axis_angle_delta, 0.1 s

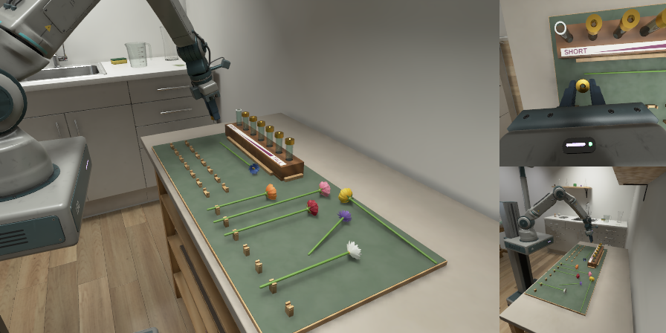R 544 381 939, 26 10 -96, 15 -99 -6, 25. Base. Camera 312 -679 1273, 28 85 -44, 95 -33 -2

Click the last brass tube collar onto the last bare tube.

position: 5.3 2.2 2.6; rotation: 0.62 -0.01 -0.79 3.9; gripper: 0.1
base: 0.0 0.0 0.0
